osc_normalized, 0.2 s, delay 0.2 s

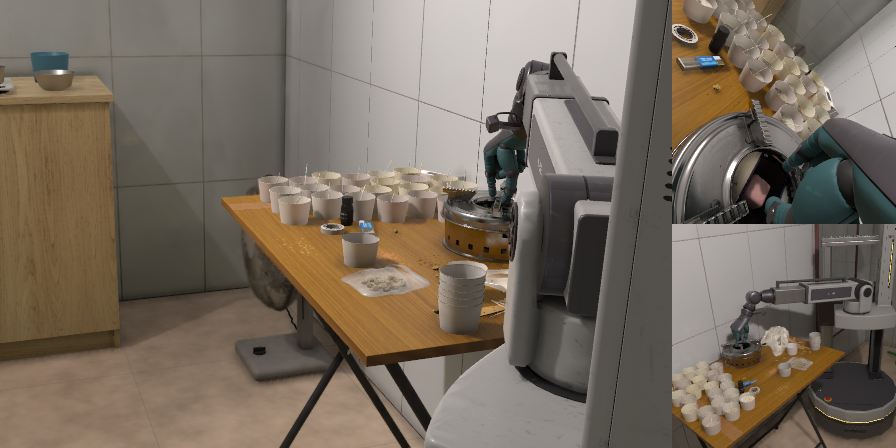R 446 -604 99, -9 -6 -99, 84 -55 -4, 6, tips 15 36 122, 15 84 123, 6 29 74, -8 27 70, -17 29 63. Camera -198 770 483, 57 -77 -29, -80 -60 3

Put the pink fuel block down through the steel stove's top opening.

[-0.001, 0.001, 0.006, 0.000, 0.000, 0.000, 0.87, 0.000, 0.000, 0.000, 0.000, 0.000, 0.000, 0.000, 0.000, 0.000, 0.000, 0.000, 0.000, 0.000, 0.000, 0.000]
